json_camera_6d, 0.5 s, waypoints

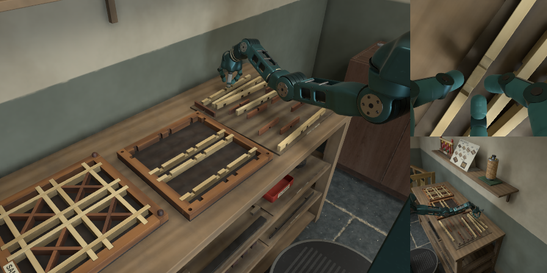R 110 -250 1468, -5 61 79, 77 53 -36, 23, tips 0 -27 152, 14 8 152, -14 8 153. Base. Camera 745, 0 -80 -60
{"arm": {"position": [0.110, -0.250, 1.468], "rotation": [0.634, -0.591, 0.499, 0.772, 0.527, -0.356], "gripper": 0.023, "thumb": [0.000, -0.027, 0.152], "index": [0.014, 0.008, 0.152], "middle": [-0.014, 0.008, 0.153]}, "base": [0.000, 0.000, 0.000]}

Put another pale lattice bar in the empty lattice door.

{"arm": {"position": [0.113, -0.246, 1.476], "rotation": [0.655, -0.583, 0.482, 0.755, 0.536, -0.378], "gripper": 0.023, "thumb": [0.000, -0.028, 0.153], "index": [0.014, 0.008, 0.152], "middle": [-0.014, 0.008, 0.153]}, "base": [0.000, 0.000, 0.000]}
